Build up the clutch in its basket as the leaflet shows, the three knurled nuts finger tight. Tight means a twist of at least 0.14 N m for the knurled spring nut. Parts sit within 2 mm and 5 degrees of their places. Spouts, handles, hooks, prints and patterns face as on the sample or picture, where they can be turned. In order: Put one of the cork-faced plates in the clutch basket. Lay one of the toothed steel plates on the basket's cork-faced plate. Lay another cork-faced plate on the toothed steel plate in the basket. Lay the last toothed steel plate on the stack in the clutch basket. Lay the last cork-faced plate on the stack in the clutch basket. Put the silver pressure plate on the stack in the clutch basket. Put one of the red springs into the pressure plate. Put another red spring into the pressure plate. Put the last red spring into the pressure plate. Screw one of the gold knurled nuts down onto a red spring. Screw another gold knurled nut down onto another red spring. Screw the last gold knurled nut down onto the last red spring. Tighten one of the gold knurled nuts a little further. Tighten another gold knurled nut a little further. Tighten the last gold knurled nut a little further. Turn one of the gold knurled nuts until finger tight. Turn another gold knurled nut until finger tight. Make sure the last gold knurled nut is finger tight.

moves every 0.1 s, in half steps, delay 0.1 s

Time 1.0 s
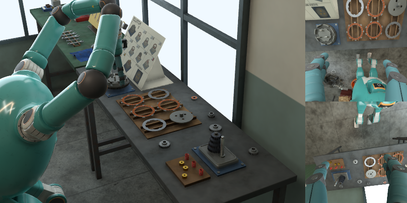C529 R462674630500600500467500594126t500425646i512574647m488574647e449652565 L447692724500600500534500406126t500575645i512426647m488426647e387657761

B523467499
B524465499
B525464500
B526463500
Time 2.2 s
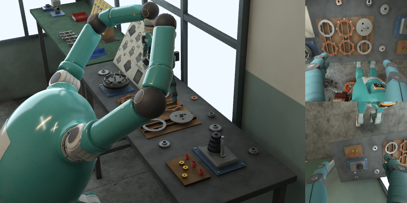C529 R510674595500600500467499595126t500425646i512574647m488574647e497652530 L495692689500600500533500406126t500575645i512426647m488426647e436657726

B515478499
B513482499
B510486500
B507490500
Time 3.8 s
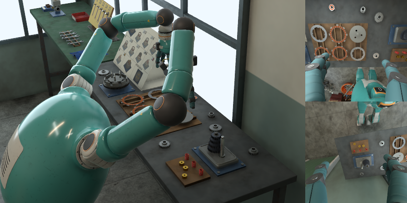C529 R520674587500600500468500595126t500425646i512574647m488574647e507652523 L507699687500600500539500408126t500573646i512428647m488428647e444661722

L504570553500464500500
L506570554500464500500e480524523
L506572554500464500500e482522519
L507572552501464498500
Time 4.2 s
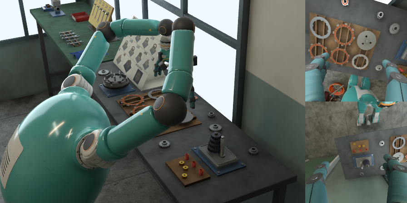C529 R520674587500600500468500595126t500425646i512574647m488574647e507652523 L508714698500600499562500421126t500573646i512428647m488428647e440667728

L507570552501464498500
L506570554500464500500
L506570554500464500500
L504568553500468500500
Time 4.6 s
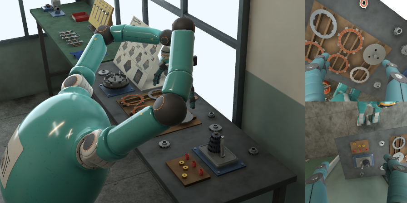C529 R520674587500600500468500595126t500425646i512574647m488574647e507652523 L509732711500600499583500444126t500573646i512428647m488428647e437675733

L504564544501478498500
L504560533503488499500e500512504
L502544517
L500526507500500500500
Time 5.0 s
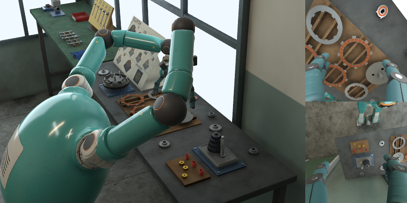C529 R520674587500600500468500595126t500425646i512574647m488574647e507652523 L510745720500600500590500457126t500573646i512428647m488428647e437678734

hold
L500504500
hold
hold
hold
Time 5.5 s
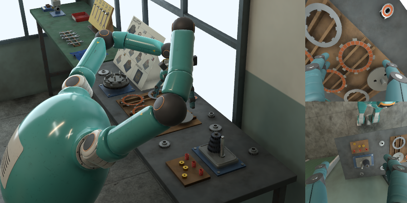C529 R520674587500600500468500595126t500425646i512574647m488574647e507652523 L510748720500600500590500457126t500573646i512428647m488428647e437679734

L500504500
L500512500
L498522499
L498532499
L498534499
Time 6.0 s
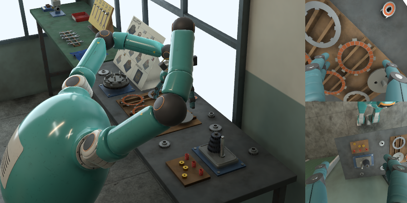C529 R520674587500600500468500595126t500425646i512574647m488574647e507652523 L510752720500600500590500457126t500573646i512428647m488428647e438680735

L500530500
L500520500
L500514500
hold
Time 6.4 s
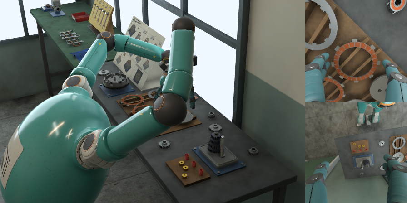C529 R520674587500600500468500595126t500425646i512574647m488574647e507652523 L510757720500600500590500457126t500573646i512428647m488428647e438681735

hold
hold
Lt500492500i500508500m500508500
Lt500488500i500512500m500512500
Lt500489500i500511500m500511500
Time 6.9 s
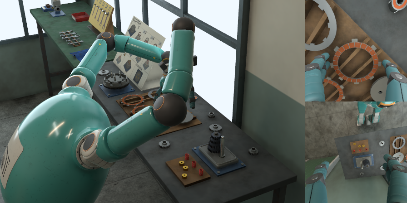C529 R520674587500600500468500595126t500425646i512574647m488574647e507652523 L510758720500600500590500457125t500572646i512430647m488430647e438682735

Lt500499501i500498500m500500501
Li500497501m500504502
Lt500496503i500500502m500507503
L500496500t500493502i500505501m500508502
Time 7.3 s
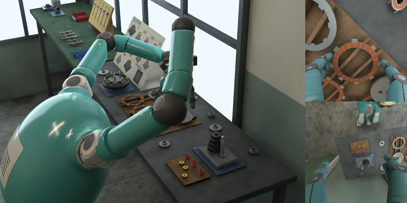C529 R520674587500600500468500595126t500425646i512574647m488574647e507652523 L510758720500600500590500457117t500568646i512435648m488433647e438682735

L499486502t500492502i500506501m500509502
L495470504t500492501
L491452508
L477438519i500502500m500510502
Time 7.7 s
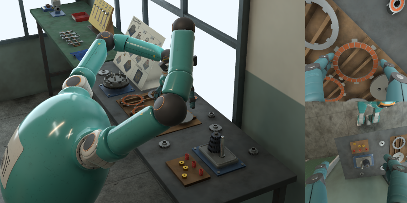C529 R521674587500600500468500595126t500425646i512574647m488574647e507652523 L509754721500600500590500457112t500566647i512440649m488433647e437681735

L459428534t500492501m500511502
L445426547
L438428552
L432440558
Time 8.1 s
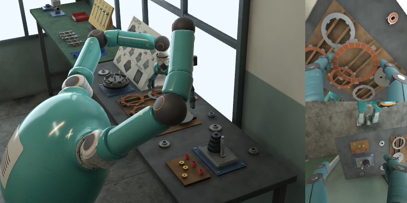C529 R520674587500600500468500595126t500425646i512574647m488574647e507652523 L501740728500600500590500457112t500566646i512441648m488433647e427679737

L426458563500498500500
L420476569
L418490570
L417500572
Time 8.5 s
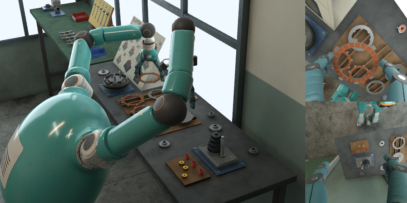C529 R520674587500600500468499595126t500425646i512574647m488574647e507652523 L483729743501600500590499457112t500566646i512441648m488433647e406683739

L418500570
L417500572501498503500
L417502572
L418500570
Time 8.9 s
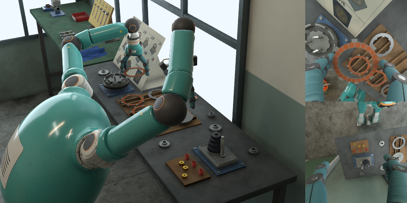C529 R520674587500600500468499595126t500425646i512574647m488574647e507652523 L464729759500600500591500458112t500566646i512441648m488433647e393688738

L418500570e457522491
L423504564
L437510553
L455514538
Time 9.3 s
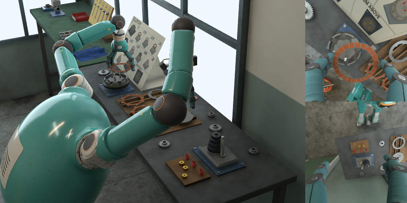C529 R520674587500600500468499595126t500425646i512574647m488574647e507652523 L449730772500600500591500458112t500566646i512441648m488433647e386691736

L476516521
L491514508
hold
hold
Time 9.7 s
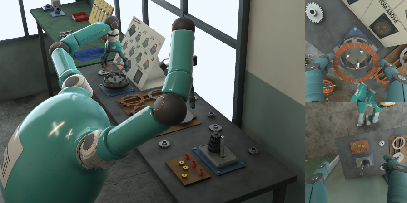C529 R520674587500600500468500595126t500425646i512574647m488574647e507652523 L442733777500600500591500458112t500566646i512441648m488433647e383692735

hold
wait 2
L502506501
L503514502498498499500
L503526499
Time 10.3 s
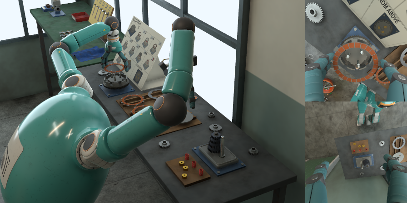C529 R520674587500600500468500595126t500425646i512574647m488574647e507652523 L442734778500600500591500458112t500566646i512441648m488433647e383692735

L502534501498500499500
L500536500498500499500e494508499
L500532500e496510500
L500524500
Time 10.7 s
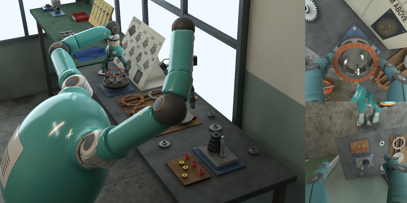C529 R520674587500600500468500595126t500425646i512574647m488574647e507652523 L442741777500600498591499459112t500566646i512441648m488433647e382693735

L500516500
L500508500
hold
hold
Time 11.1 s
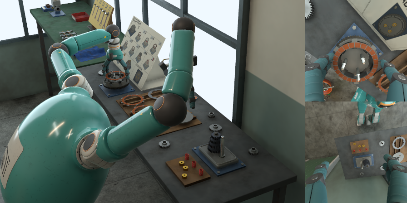C529 R520674587500600500468500595126t500425646i512574647m488574647e507652523 L442744777501600499591499459112t500566646i512441648m488433647e382694735

hold
hold
L497500501
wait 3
Lt500496501i500501500m500506501
Lt500499500i500500501m500500501
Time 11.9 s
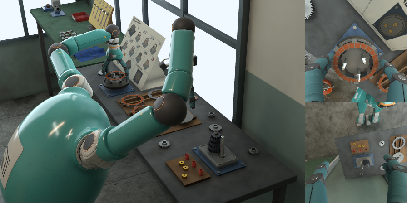C529 R520674587500600500468500595126t500425646i512574647m488574647e507652523 L442744778500600499591499459112t500566646i512441648m488433647e382694735

Lt500501500i500498500m500498500
Lt500503500i500497500m500497500
Lt500504500i500496500m500497500
Lt500506500i500492500m500496500
